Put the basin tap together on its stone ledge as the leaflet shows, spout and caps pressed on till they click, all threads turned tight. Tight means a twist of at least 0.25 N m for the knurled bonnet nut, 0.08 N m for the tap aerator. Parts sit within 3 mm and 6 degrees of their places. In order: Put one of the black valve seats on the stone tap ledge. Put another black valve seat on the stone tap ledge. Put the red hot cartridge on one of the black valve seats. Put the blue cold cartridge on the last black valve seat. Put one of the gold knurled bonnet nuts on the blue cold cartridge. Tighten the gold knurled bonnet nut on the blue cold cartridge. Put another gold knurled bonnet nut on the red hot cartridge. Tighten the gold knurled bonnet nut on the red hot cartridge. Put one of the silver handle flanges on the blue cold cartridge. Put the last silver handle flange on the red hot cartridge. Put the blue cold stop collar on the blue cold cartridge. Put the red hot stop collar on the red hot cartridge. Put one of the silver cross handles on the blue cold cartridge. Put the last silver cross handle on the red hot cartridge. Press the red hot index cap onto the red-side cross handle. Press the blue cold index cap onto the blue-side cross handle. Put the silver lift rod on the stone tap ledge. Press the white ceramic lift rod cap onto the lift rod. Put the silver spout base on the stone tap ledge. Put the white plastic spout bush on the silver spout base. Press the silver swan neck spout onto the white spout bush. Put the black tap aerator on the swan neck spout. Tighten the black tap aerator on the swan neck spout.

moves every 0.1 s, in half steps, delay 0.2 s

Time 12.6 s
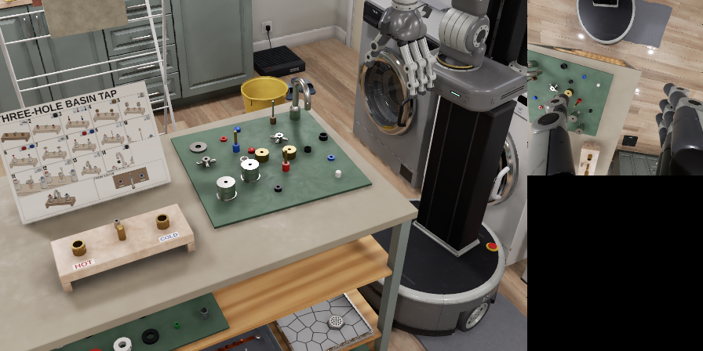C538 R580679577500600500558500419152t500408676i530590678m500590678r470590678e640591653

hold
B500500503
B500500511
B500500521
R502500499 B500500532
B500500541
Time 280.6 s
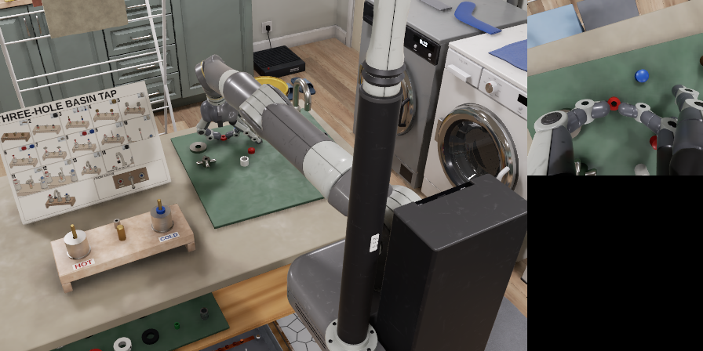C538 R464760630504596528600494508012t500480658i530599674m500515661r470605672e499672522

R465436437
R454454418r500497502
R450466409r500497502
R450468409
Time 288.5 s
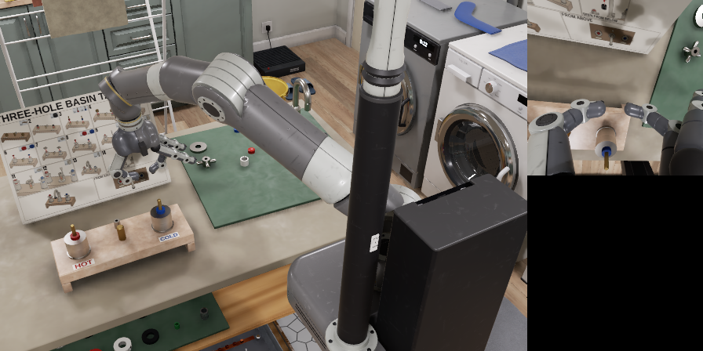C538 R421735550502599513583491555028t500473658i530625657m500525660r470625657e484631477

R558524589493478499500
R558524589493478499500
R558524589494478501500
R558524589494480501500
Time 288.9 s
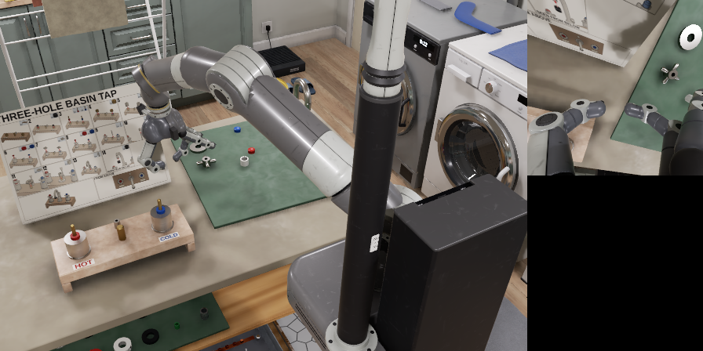C538 R434740570501600507572494569028t500473658i530625657m500525660r470625657e489637493

R558524587494480501500
R555526582494480501500
R545526569496482502500
R528526544498488501500
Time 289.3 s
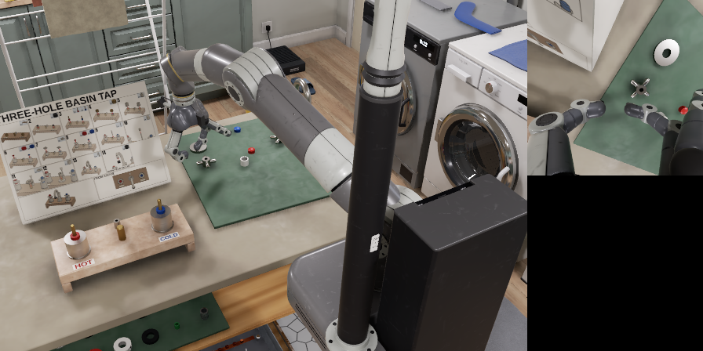C538 R447746589501600502560498580028t500473658i530625657m500525660r470625657e495647510

R513518520
R505508504
R503500501
R501498502500500500500
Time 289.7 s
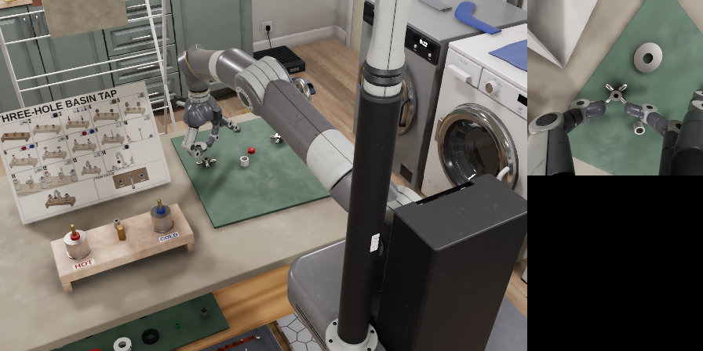C538 R452751598500600500554500584028t500473658i530625657m500525660r470625657e498653515

hold
hold
hold
hold
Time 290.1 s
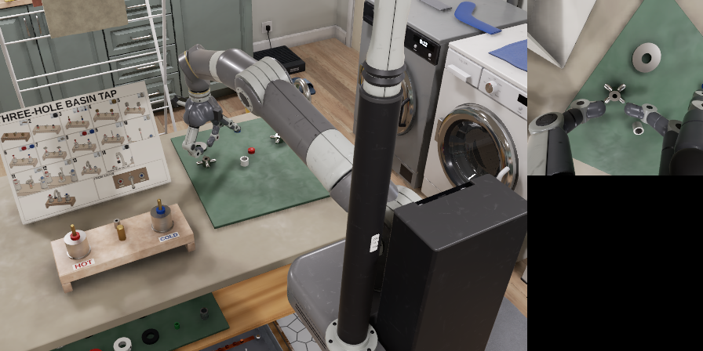C538 R452751598500600500554500584028t500473658i530625657m500525660r470625657e498653515

R500510500500498500500
R500520500500496500500
R500530500500496500500
R500532500500496500500
R500528500
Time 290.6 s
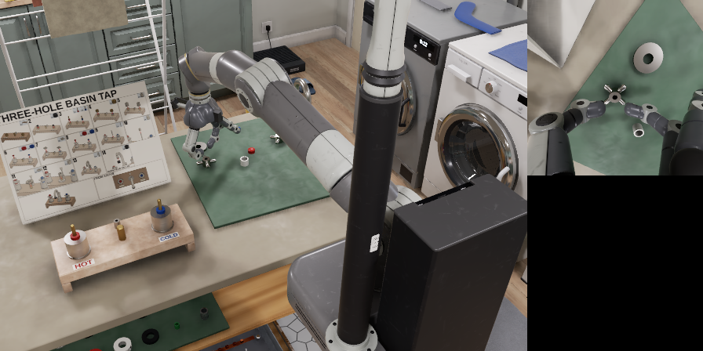C538 R452753598500600500552500585028t500473658i530625657m500525660r470625657e497655515

R500520500
R500512500
hold
hold
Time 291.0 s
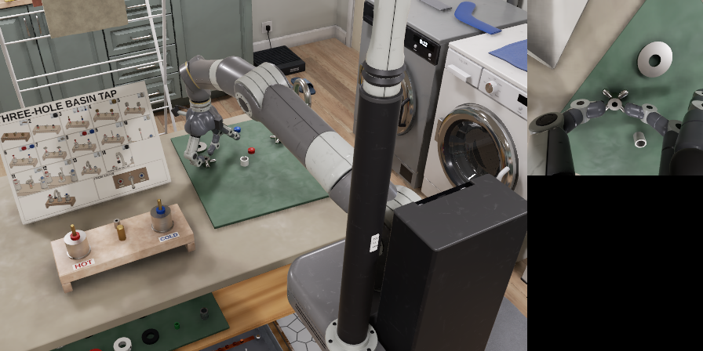C538 R452759598501600500551500586028t500473658i530625657m500525660r470625657e497658517

Rt500506500m500496500
Rt500507500m500495500
Rm500495500
Rm500495500
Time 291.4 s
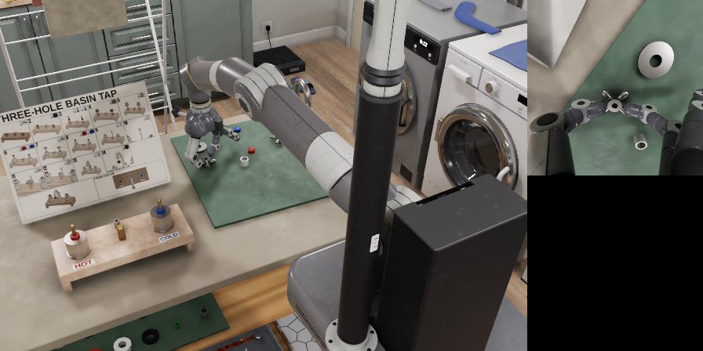C538 R452759598500600500551500586022t500477658i530625657m500522660r470625657e497658517

Rt500498500m500495500
Rm500495500
Rt500501498m500497498
Rt500506497i500496503m500491495r500496503
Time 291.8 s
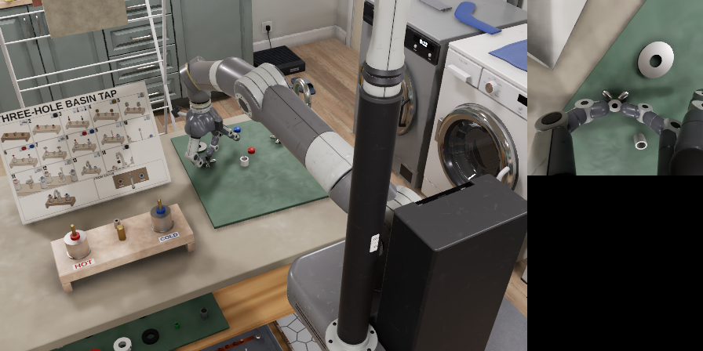C538 R452759598500600500551500586016t500477658i530625657m500517661r470625657e497658516

Rt500510494i500492506m500486491r500492507
Rt500511495i500492506m500484491r500492506
Rt500512494i500492506m500483490r500492506
Ri500492506r500492506
Ri500492505r500492505
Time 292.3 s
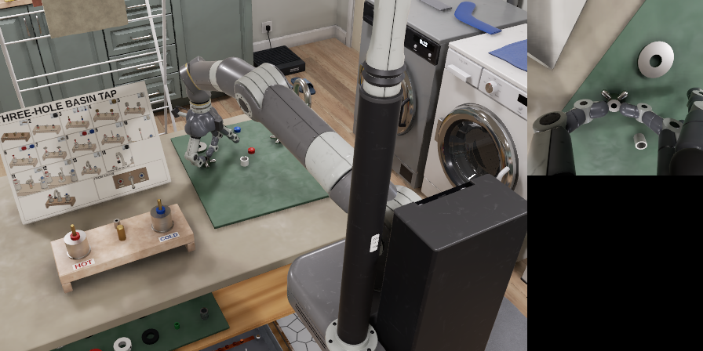C538 R452759598500600500551500586016t500478658i530617663m500517660r470617664e497658516

Ri500492505r500492505
Ri500492505r500492505
R500498500i500492505r500492505
R499488494i500492505m500483491r500492505
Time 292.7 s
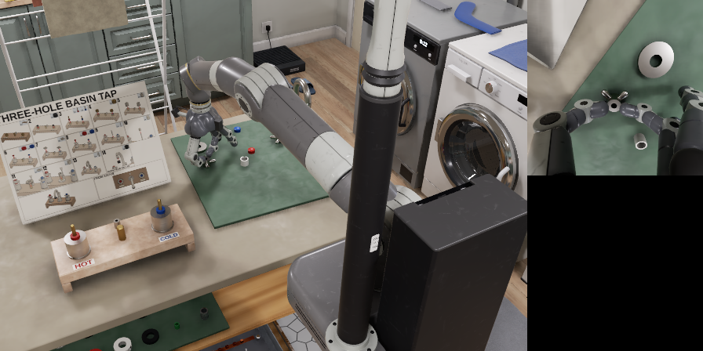C538 R452759598500600500551500586016t500478658i530608669m500517660r470608669e497658516

R496474484500498500500i500492504r500495503
R490460460500496500500
R486452435500496500500
R481452417500496500500
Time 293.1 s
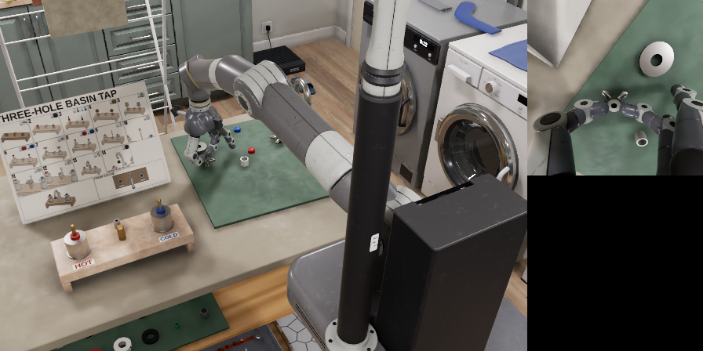C538 R452756595500600500550500587016t500478659i530598675m500517660r470599675e497651513

R479454414500494500500
R479456414499494498500
R480456411499494498500
R479456409499494498500
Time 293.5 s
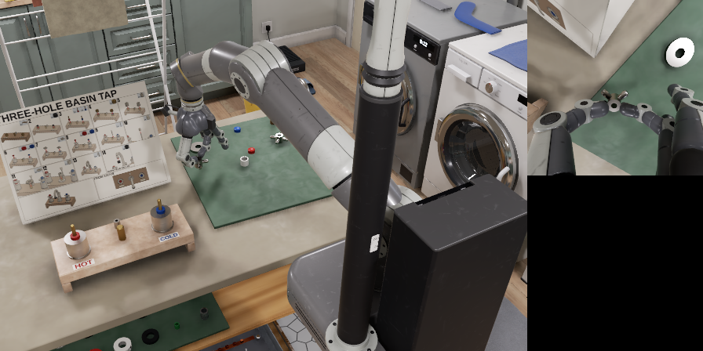C538 R447746578499600500546500589016t500478659i530596676m500517660r470599675e496634499

R480454411497494499500
R480456411497494499500
R479456414499494498500
R478456412499494498500
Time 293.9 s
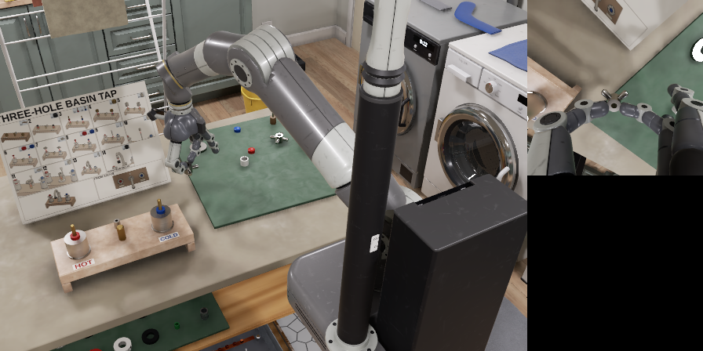C538 R443736558500600500542500591016t500478659i530596676m500517660r470599675e498621486

R478456412
R478456412497494499500
R478456412497494499500
R479460414499494498500
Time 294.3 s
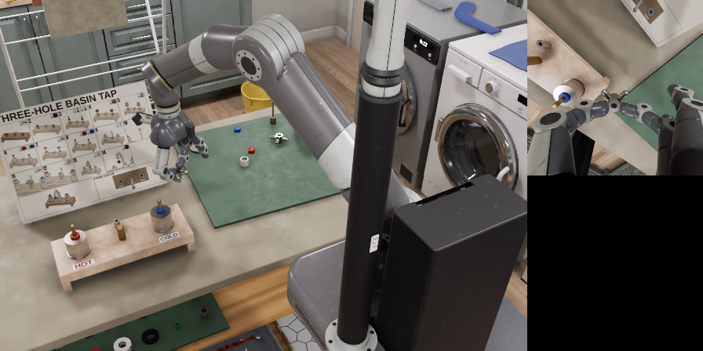C538 R439726538500600500539500592016t500478659i530596676m500517660r470599675e502612474

R481468422499494498500
R487484441
R492498464
R496504484
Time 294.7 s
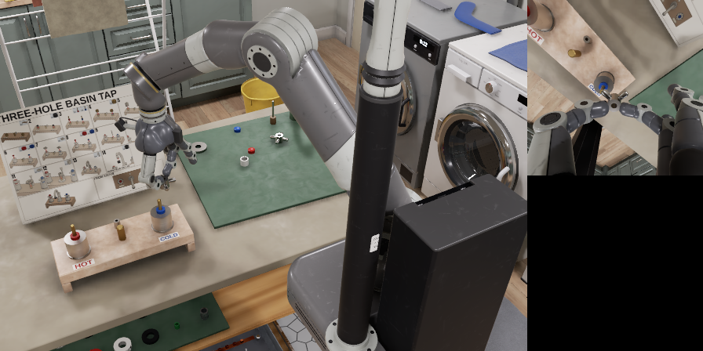C538 R435719520500600500535500594016t500478659i530596676m500517660r470599675e506607465

hold
hold
hold
R500498500500498500500
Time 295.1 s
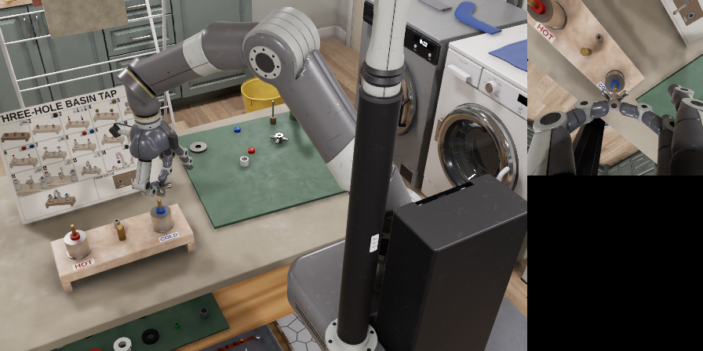C538 R434719516501600500535500594016t500478659i530596676m500517660r470599675e506607464

hold
hold
hold
R496510502498500501500
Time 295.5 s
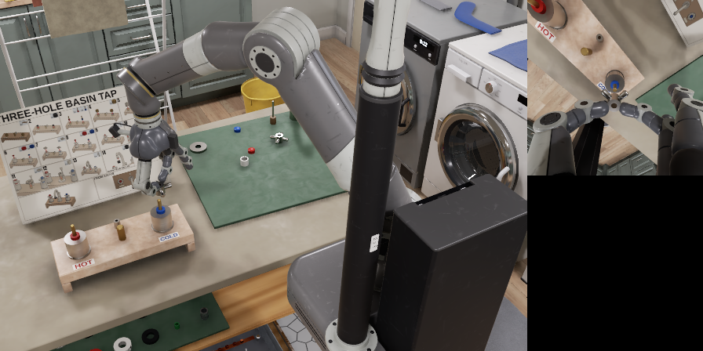C538 R434719516501600500534500594016t500478659i530596676m500517660r470599675e506607464

R493518504496498502500
R493522504
R495522503
R498522501498500501500
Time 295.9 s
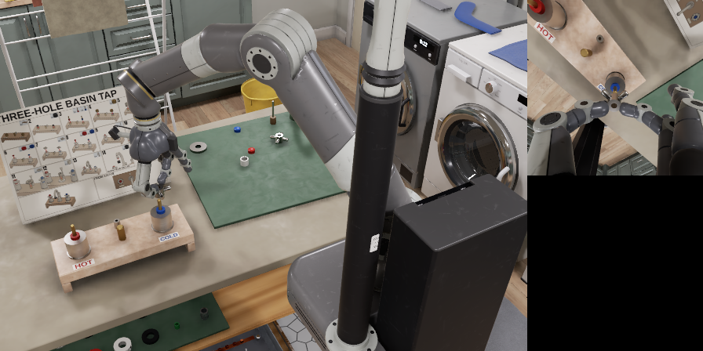C538 R433722517500600498533502594016t500478659i530596676m500517660r470599675e504609466

R500522500
R501528502
R502534499
R502530499
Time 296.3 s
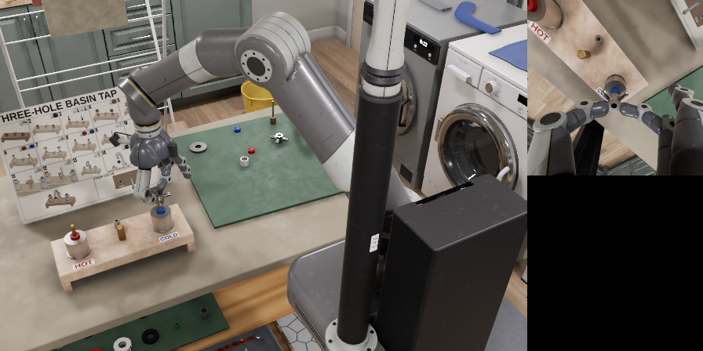C538 R432728517500600497533503594016t500478659i530596676m500517660r470599675e501611467

R500520500
hold
R502500499
hold
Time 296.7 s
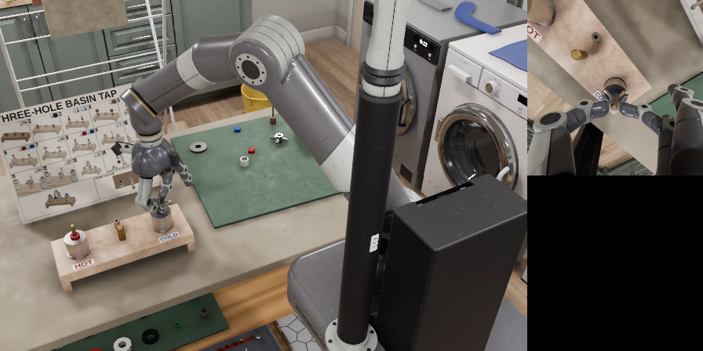C538 R432733517500600497533503594016t500478659i530596676m500517660r470599675e500612468

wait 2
R500502500t500506497m500491496
Rt500499500m500499500
Rt500498500m500501500
Rt500497500m500503500
Rt500496500m500505500
hold
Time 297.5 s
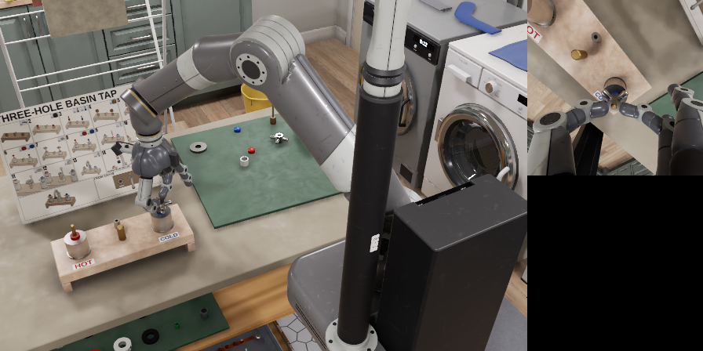C538 R432733517500600497533503594017t500477658i530596676m500517660r470599675e500612468

Rt500498500i500513493m500503500r500512493
Rt500500499i500519489r500515491
Ri500519488r500514491
Rt500501500i500516489r500510493
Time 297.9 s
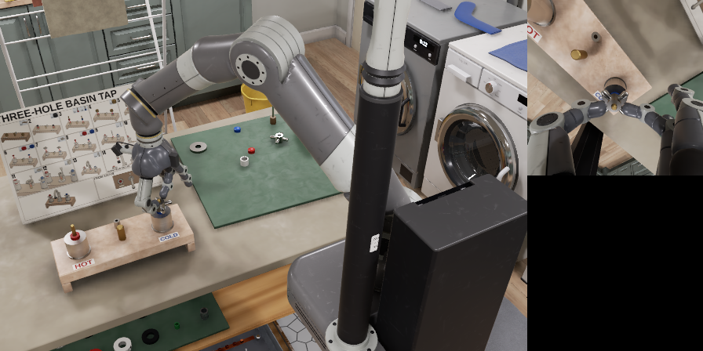C538 R432733517500600497533503594025t500474658i530602673m500522660r470605672e500612468

Ri500511491r500508494
Ri500507494r500508493
Rr500506494
R503490501500502500500t500498500i500503497m500502500r500505496
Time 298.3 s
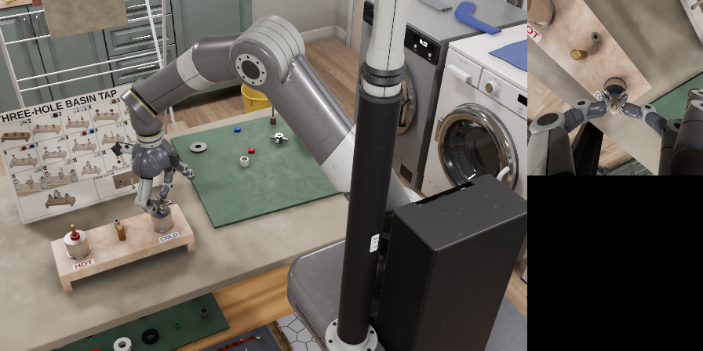C538 R432733517500600497533503594024t500475658i530622660m500522660r470619662e500612468

R506476506500504500500i500503497r500503497
R517466523502514499500i500503497
R532466547501528497500i500503497r500505496
R546480566501540497500i500503497r500505496
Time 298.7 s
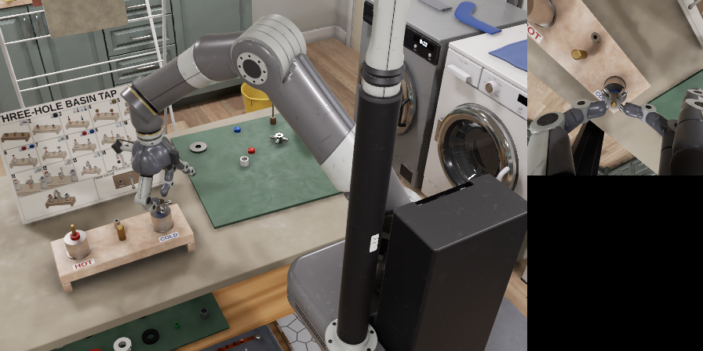C538 R433730518500600497535503594027t500474658i530619662m500524660r470620661e501611468

R557500583501548497500i500503497
R563516589503552496500r500504496
R561522590503554496500i500505496
R561520590503554496500i500506495
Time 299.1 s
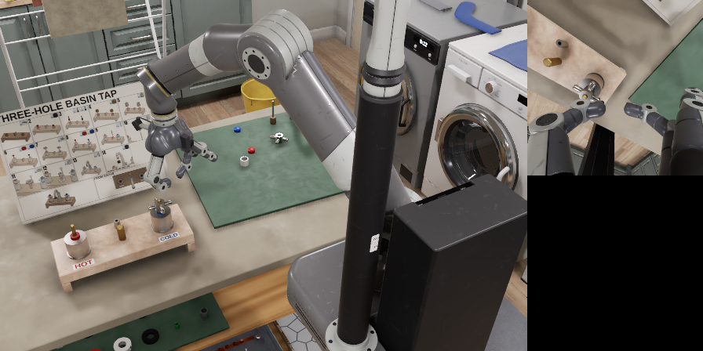C538 R444727534501600498564500577028t500473658i530616664m500524660r470623659e503611473

R564520591503554496500i500505496
R564520591503554496500i500505496
R563520589504554495500i500505496
R561520590505554497500i500505496
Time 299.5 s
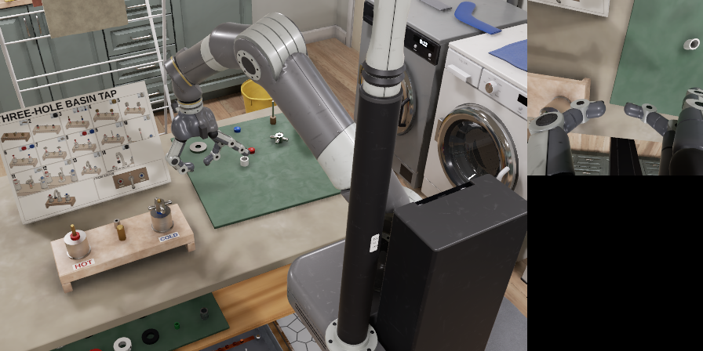C538 R458731554504600499590497544028t500473658i530619662m500524660r470625657e500617481

R561520590505554497500
R563520589505554497500
R563520589508554498500i500502498
R563520589508552498500
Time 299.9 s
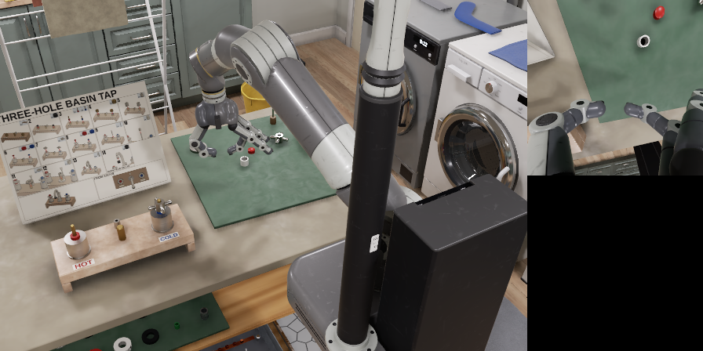C538 R471736574506600500600494503028t500473658i530623658m500524660r470625657e498626492

R563520589505552497500
R563522589505554497500
R563522589508554498500
R563520589509554500500
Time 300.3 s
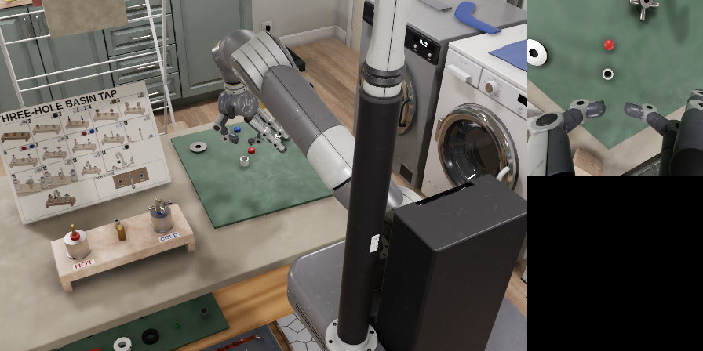C538 R485740594508600500592492461028t500473658i530623659m500524660r470625657e498638505

R564520591509554500500
R561522590508552498500
R559522586508550498500
R548522570508542498500
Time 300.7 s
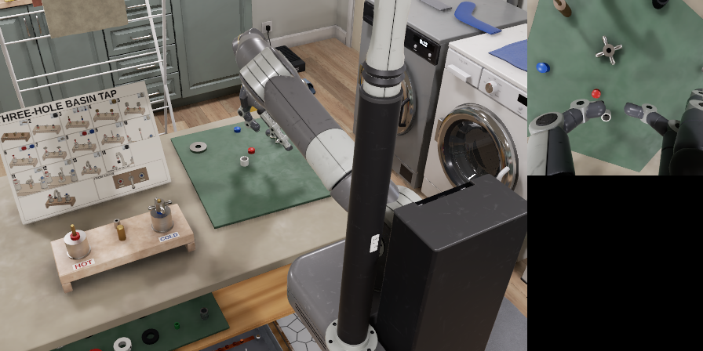C538 R499745615510599501568494427028t500473658i530623659m500524660r470625657e504655520

R532524547507526501500
R515518524505512502500
R504506507503504501500
hold
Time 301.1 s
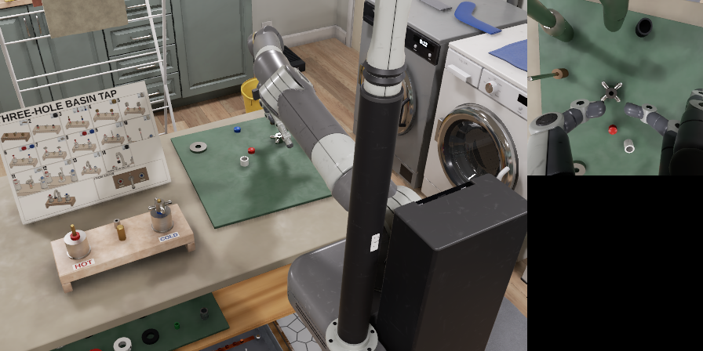C538 R508750628512599502545497411028t500473658i530623659m500524660r470625657e512667529

R498498501
hold
hold
hold
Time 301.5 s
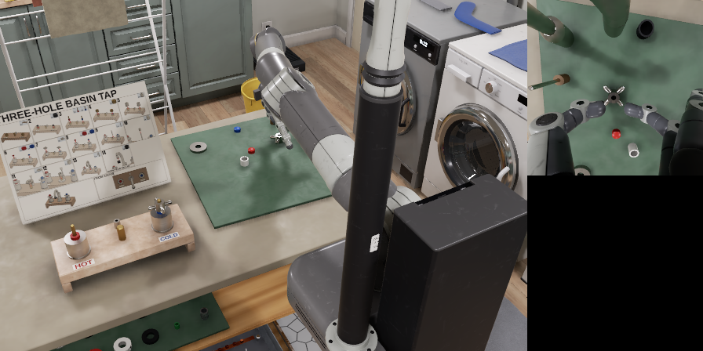C538 R508751628512599503545497411028t500473658i530623659m500524660r470625657e512667529

hold
R500510500
R500520500
R502530499
R502532499
R500528500
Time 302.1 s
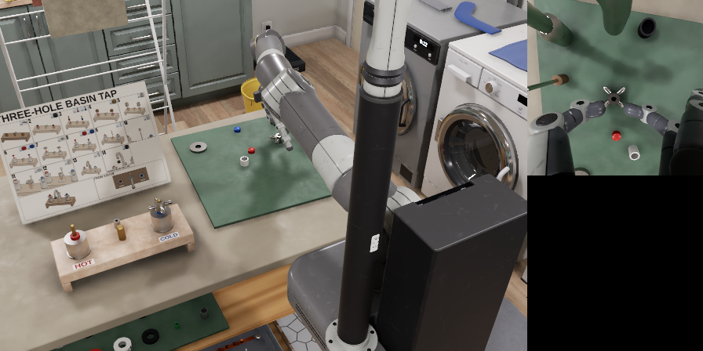C538 R508754628512599503545497411028t500473658i530623659m500524660r470625657e511669530

R501522502
hold
R500502500
hold
